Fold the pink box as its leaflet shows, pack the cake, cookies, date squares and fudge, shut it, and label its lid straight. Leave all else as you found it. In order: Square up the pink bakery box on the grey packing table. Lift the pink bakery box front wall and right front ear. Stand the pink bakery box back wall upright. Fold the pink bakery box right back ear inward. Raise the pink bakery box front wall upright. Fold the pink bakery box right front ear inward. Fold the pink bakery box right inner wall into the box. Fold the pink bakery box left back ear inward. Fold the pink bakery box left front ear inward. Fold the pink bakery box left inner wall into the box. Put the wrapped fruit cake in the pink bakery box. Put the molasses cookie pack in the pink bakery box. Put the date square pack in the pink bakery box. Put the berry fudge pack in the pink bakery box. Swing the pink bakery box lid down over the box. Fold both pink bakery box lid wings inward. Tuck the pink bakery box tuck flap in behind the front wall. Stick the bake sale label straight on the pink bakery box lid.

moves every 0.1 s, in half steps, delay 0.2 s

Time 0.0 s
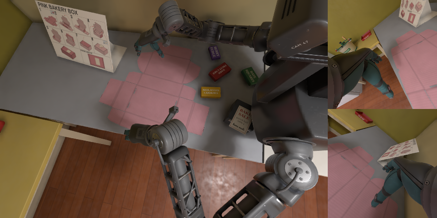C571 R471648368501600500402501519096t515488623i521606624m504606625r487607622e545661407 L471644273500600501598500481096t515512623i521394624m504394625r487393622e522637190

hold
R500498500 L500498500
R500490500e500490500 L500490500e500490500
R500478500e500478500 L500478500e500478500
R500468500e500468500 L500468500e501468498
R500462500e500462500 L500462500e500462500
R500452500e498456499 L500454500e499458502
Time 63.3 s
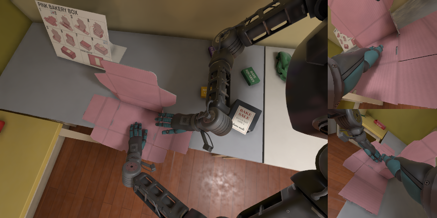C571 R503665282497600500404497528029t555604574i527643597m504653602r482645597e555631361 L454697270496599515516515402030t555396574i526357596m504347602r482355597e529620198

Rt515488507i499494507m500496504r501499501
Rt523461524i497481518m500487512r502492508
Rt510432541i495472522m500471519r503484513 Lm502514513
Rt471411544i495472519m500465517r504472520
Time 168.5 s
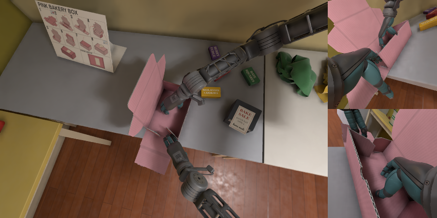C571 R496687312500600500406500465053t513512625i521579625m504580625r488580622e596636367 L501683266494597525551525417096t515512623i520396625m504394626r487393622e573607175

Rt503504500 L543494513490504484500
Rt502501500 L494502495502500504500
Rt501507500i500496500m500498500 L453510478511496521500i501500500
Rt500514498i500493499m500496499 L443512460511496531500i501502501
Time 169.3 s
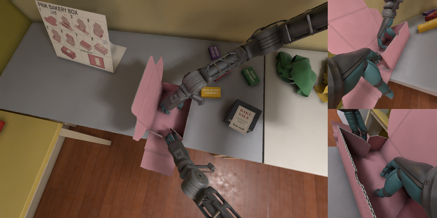C571 R496688312500600500406500465039t516520624i521572625m504576624r488580622e596636367 L500683263490596526550527418096t515512623i522395624m504394626r487393622e576606173

Rt500493501i501504500 L503506403511508509500
Rt500494501 L507506404514508508500
L509510405515508510500e553528491
Rt500495500 L513518406520508511500e556554506
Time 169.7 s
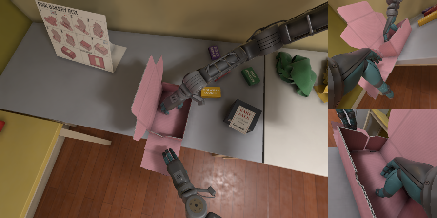C571 R496687311500600500406500465049t515515624i521580625m504579625r488580622e596636367 L498684242483593532545537418096t515512623i521394624m504394626r487393622e586608168

Ri500499500 L519528405523508510500e554572522
Rt500496500 L519532405523508510500e539578538
L519530418520508511500e516568544
L512520456e503538528
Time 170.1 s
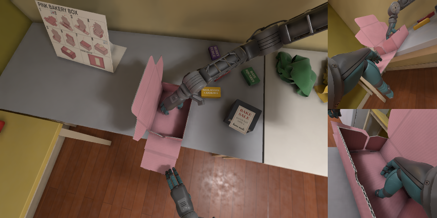C571 R496688311500600500406500465052t515513624i521580625m504580625r488580622e596636367 L501688224479587545538550422096t515512623i521394624m504394626r487393622e595618170

L503506490502502501500
hold
Rt500498501
hold
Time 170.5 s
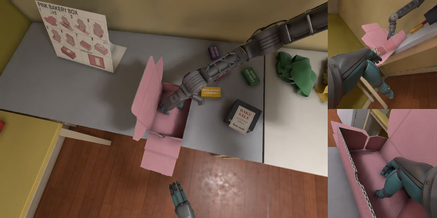C571 R496688311500600500406500465052t515512624i521580625m504580625r488580622e596636367 L503691213476581554532559426096t515512623i521394624m504394626r487393622e598627175

hold
Rt500499500
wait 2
L497540500509502502500
Rt500499500 L495578503515502504500
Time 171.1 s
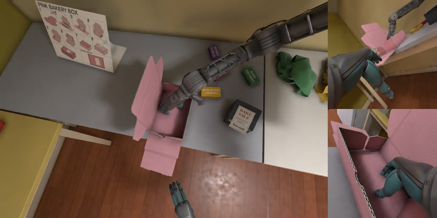C571 R496687311500600500406500465052t515513625i521580625m504580625r488580622e596636367 L503691214476581554532559426096t515512623i521394624m504394626r487393622e598627175

L489578527513502506500
Rt500500499 L483552540509502505500
L477526548
L477506551
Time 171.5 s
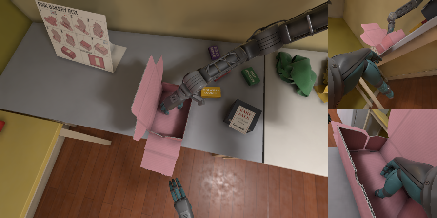C571 R496687311500600500406500465052t515513625i521580625m504580625r488580622e596636367 L501704217475575561529566431096t515512623i521394624m504394626r487393622e589635187

L483476535
Rt499501500 L488448516500504500500e518486468
L486434504500510500500e505476468
Rt500501501 L483432505500514500500e487474477
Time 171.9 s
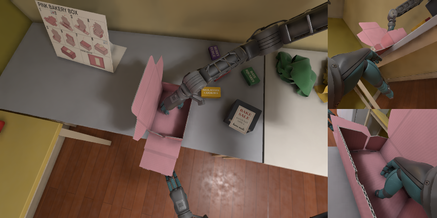C571 R496688312500600500406500465052t515513624i521580625m504580625r488580622e596636367 L497703226475574562528567431096t515512623i521394624m504394626r487393622e585637192

Rt500502501 L479432511500520500500m501499499e469474491
L473436515498524499500e455474502
L473436522496526499500e449472506
L475438526491526498500
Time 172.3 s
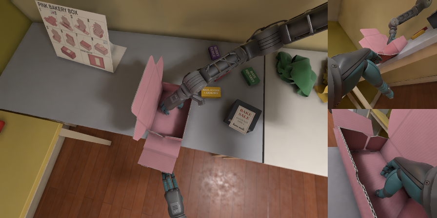C571 R496687311500600500406500465051t514514624i521580625m504580625r488580622e596636367 L492686229485575564518566427096t515512623i521394624m504395625r487393622e580630188

Rt501501500 L475442531491526498500
L476444537490526500500m499498500
L477450545488528499500
L477454548488528499500
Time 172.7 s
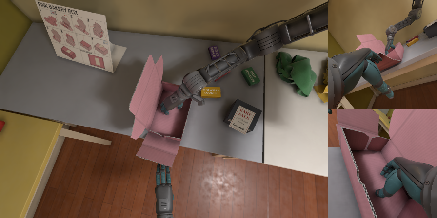C571 R496687311500600500406500465050t514514625i521580625m504580625r488580622e596636367 L488675234496579562505562422096t515512623i521394624m505395625r487393622e572626189

Rt502500500 L477458555489528501500m500498500
L479464555489526501500
Rt502499500 L487478536494516501500
L496492512497506500500i500499500
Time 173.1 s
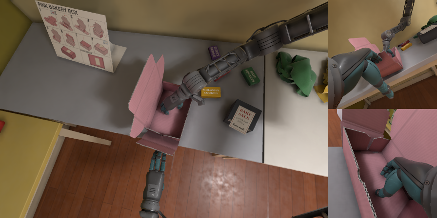C571 R496687311500600500406500465050t515515624i521580625m504580625r488580622e596636367 L483664246509584553485554417096t515512623i521395624m504393625r487393622e557618200

hold
hold
Lm500501500
hold
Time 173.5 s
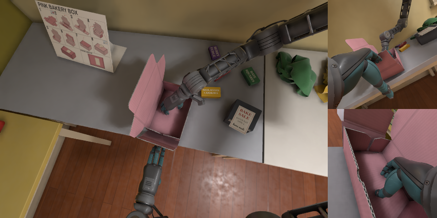C571 R496688311500600500406500465051t515513624i521580625m504579625r488580622e596636367 L482663248510585551483553417096t515512623i521395624m504393625r487393622e555617202

hold
L502502501
Li500498499
Rm501501500
hold
Li500498499
R504504498 L502502497 B501500500
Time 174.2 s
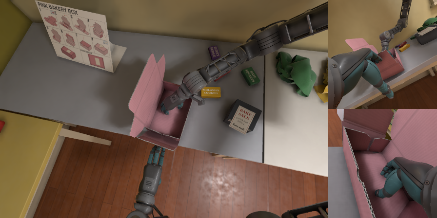C571 R496688311500600500406500465052t515513624i521580625m505580625r488580622e596636367 L482664248510585552483553417096t515512623i521397625m504394625r487393622e556618202

R508504496t501501500m499500500 L508502493i500497499 B503500499
R512504491 L515500491 B506500497
R517504488 L521500489500498500500 B509501496
R524504486500498500500 L526500487 B511501495
R526504483 L529500482500498500500 B513501494
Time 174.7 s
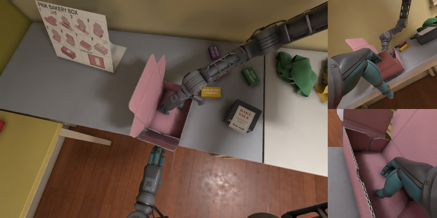C571 R496688311500600500406500465052t515513624i521580625m504580625r488580622e596637368 L483664248511585552483553417096t515512623i521396625m504394625r487393622e556618200

R527504485500498500500t501502501 L531500484e532500459 B514501494
R525504484500498500500e511508509 L531500481500498500500 B514501494
R527504485500498500500 L528500484 B513501495
R524504489500498500500 L526500487500498500500 B511501495
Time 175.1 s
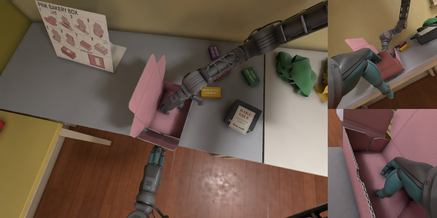C571 R496687311500600500406500465051t515513625i521580625m504580625r488580622e593639371 L482664248510585551483553417096t515512623i521395625m504394625r487393622e556620193

R517504491 L520500491 B508501496
R513506493 L513500493 B505501497
Rt500501499
hold
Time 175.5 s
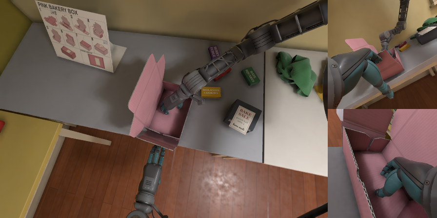C571 R496687312500600500406500466051t515514625i521580625m504580625r488580622e592640373 L482664248510585551483553417096t515512623i521395624m504394625r487393622e555620190

hold
Rt501500500
hold
Rt501499500
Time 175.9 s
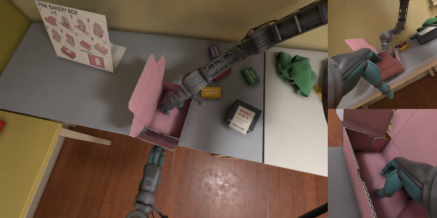C571 R496688311500600500406500466050t515514624i521580625m504580625r488580622e592640373 L482664248511585552483553417096t515512623i521395624m504394625r487393622e555620190

hold
Rm501500500
hold
Lm500499499
R500500500 L499500502t500495501i500504501m500504499r500505500
L492496517500506500500t500488502i500512501m500512500r500512500
R500502500 L481492536497514500500t500491501m500513500r500512500
Rm499500500 L473488547497516500500t500494500i500507499m500506500r500505500
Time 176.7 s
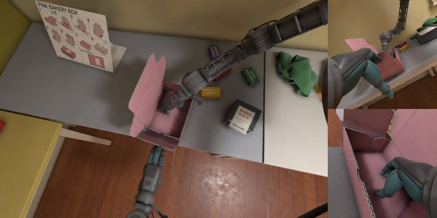C571 R496688311500600500406500466051t515514624i521580625m505580625r488580622e592640373 L482664248511585551482553417096t515510624i521398626m504396625r487396622e555620190

Rt501500501 L476490547499516502500t500496500i500501499m500503500r500504500
R500504500 L490494545500512500500m500502500
L503496548504506498500t500492501i500503500m500503500
R503506500 L511500547507502498500t500499500i501500500m500500501
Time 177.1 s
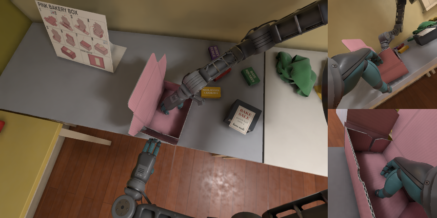C571 R496687311500600500406500466052t515513625i521580625m504580625r488580622e592640373 L477661259517585549472552419077t515500625i521408625m504408625r487406622e545619202

R503508500t501501500 L516502548508500496500m500499500
L518506548508498496500i500499500m500498500
Rt501502500 L520508546510500497500
L515512540511500496500i499498500
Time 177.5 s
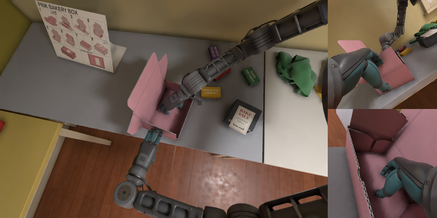C571 R496687311500600500406500466052t515513625i521580625m504580625r488580622e592640373 L480661268519583553472556422075t515498625i522409625m504408625r487407622e545622205

L512516533511500496500
L510522529507500498500i500495500e503510512
L510524526504500498500e501508511
Rt501503499 L510524526i500496499
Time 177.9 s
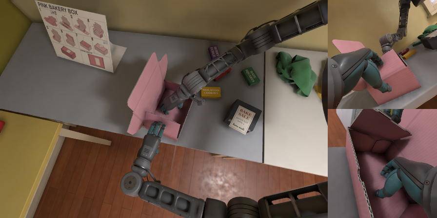C571 R496688311501600500406501466052t515513625i521580625m504580625r488580622e592640373 L483664277521578559474563427075t515499625i521410626m504408625r487407622e546626208

R503508502 L511526524
L506518515i500501500
Rt501504500
R503508500
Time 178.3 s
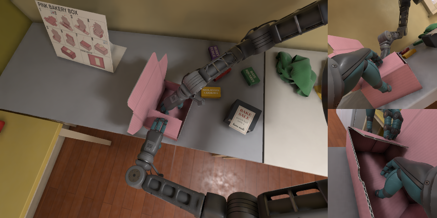C571 R496688311500600500406500466052t515513624i521580625m504580625r488580622e592640373 L485668282522577560474564428077t515499625i521406625m504408625r487407622e547628211

Ri499500501m501500501 Li500501500
hold
L502502501499500502500t500496500i500504500m500505501r500505500
Ri500501500 L501504506489502504500t500489500i500512500m500512501r500512500
Rt501502501 L498506509478506508500t500489500i500512500m500512500r500512500
L494506511473508512500t500489500i500511500m500512500r500510500
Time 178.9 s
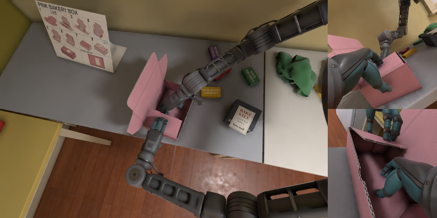C571 R496688311500600500406500466050t515515624i521579626m504580626r488580622e592641373 L484669282521577560474564428075t515498625i521408625m504408625r487408622e547628211

L496508512471508510500t500498500i500501500m500501499r500504500
Rt501500500m500500499 L498510509471504510500t500494500i500503500m500501500r500503500
L501512506470500512500
L502514504470500512500t500493500i500504500m500503500r500503500
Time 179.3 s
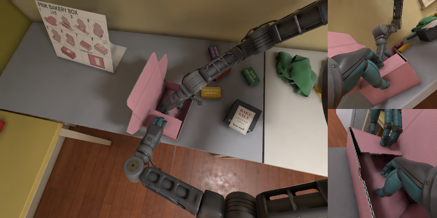C571 R496687311500600500406500466049t515516625i521580626m504580626r488580622e592640373 L483670284518588544466548419053t516487625i521421625m504418626r487421622e544625212

Rt500499500 L502516504470500512500t500495499i500505499m500505499r500504500
L503516502473500512500t500495499i500506499m500505499r500504500
Rt500499500 L503518500473500512500t500495499i500506500m500504500r500504500e492484494
Rt500498500i500499499 L502522497470500512500i500505500r500501500
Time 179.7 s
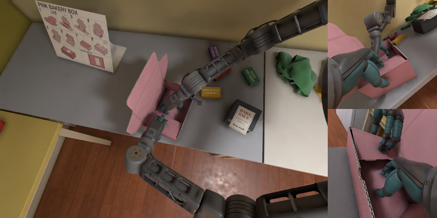C571 R496687311500600500406500466050t516515624i521580626m504580625r488580622e592640373 L483673284509597521462522410046t515482624i521423625m504420625r487425622e543622209

L501522496473500512500t500496500i500504500m500503500r500501500
L500516497482500506500t500496500i500504500m500503500r500501500
L501508498493500502500t500505500i500496500m500499500r500496500
Rt500497500 Lt500506501i500495501
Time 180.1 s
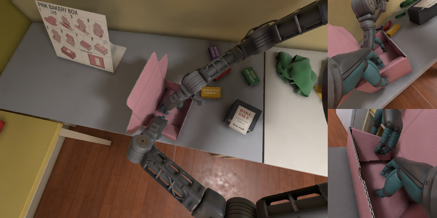C571 R496688311500600500406500466049t516515624i521579625m504580625r488580622e592640373 L483677283501600503461503408038t515478624i521427625m504423625r487427622e541620209

Ri500501501 Li500494500m500498500
Lr500498500
Rt499496501 Lt500501500
R502500501 Li500500501
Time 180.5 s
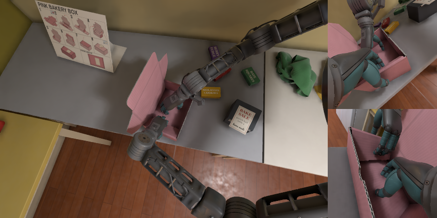C571 R496688311500600500406500466050t515515624i521580625m504580625r488580622e592640373 L483678283500600500461500408046t515483625i521422625m504422625r487423622e541620209

Li500501501
R500502500 L500500500i500502500m499501501
L500500500
hold
Li500502500m500502500
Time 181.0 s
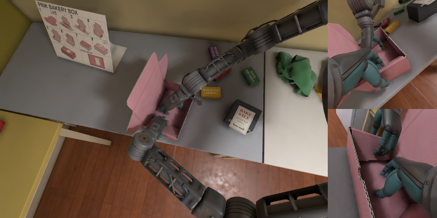C571 R496687311500600500406500466053t515512625i521580626m504580625r488580622e592640373 L483677283500600500461500408047t515483625i521422626m504422625r487423622e541620209

R503504500t500499500
R504510501 L501504498
R507514501t500500499 L502504497
L502504497500498500500
R506514502
R506514502
